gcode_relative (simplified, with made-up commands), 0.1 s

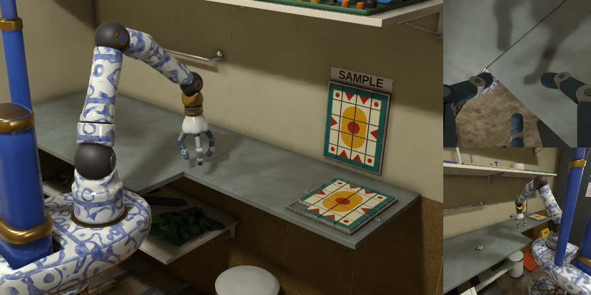R 472 50 59, 4 -8 -100, 43 -90 9, 69, tips 0 -43 147, 37 21 146, -36 21 146. Base. Camera -658 -1292 838, 62 68 -39, 74 -67 1

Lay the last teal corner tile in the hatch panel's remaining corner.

G91 G1 X-3.4 Y27.1 Z0.1 A0.1 B0.3 C1.3 S68.8
